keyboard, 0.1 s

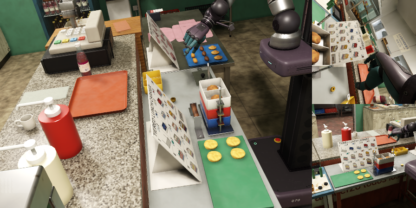R 83 576 1226, -50 86 1, -51 -28 -81, 47, tips 15 4 125, 14 89 126, 6 44 74, -10 40 66, -21 39 60. Base. Camera 872, -7 56 82, 99 13 0

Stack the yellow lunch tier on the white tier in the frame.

> a15 f2 w16 i1 q3 j3
